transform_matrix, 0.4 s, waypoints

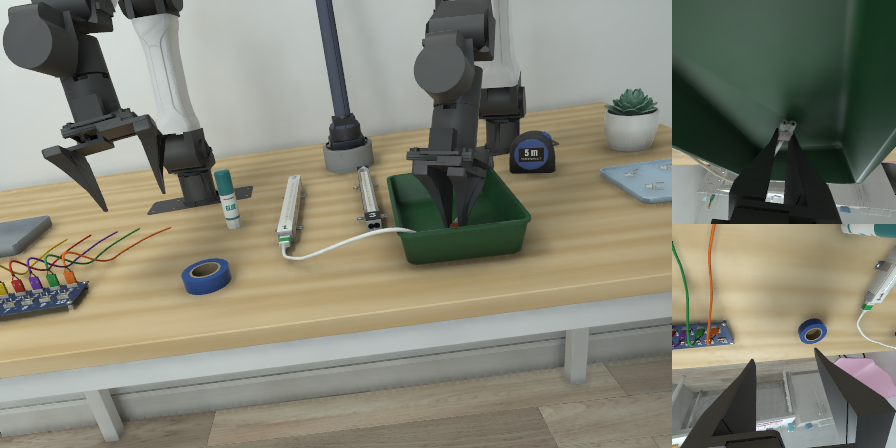R 338 -321 118, 36 15 -92, -19 98 8, 75. L 398 99 20, 36 -25 -90, 57 82 0, 15. Camera 1000 -76 317, -91 3 -40, 9 99 -15
right matrix: -0.911 -0.193 0.364 0.338 -0.149 0.978 0.145 -0.321 -0.384 0.078 -0.920 0.118; gripper: 0.075
left matrix: -0.739 0.570 0.359 0.398 0.513 0.821 -0.250 0.099 -0.437 -0.001 -0.899 0.020; gripper: 0.015

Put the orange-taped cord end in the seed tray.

left gripper: 0.030
